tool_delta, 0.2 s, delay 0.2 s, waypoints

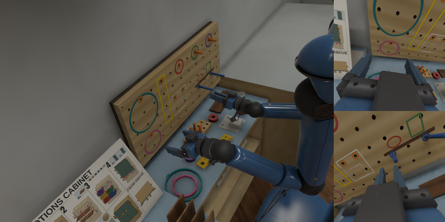R 114 822 1066, -77 -4 64, 60 30 74, 25. L -82 740 693, -70 35 62, 66 0 75, 94. Base. Camera 1016, -11 64 76, 99 17 0

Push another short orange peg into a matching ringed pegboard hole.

R444451513486457489500 L499499501500499500500 B500500500
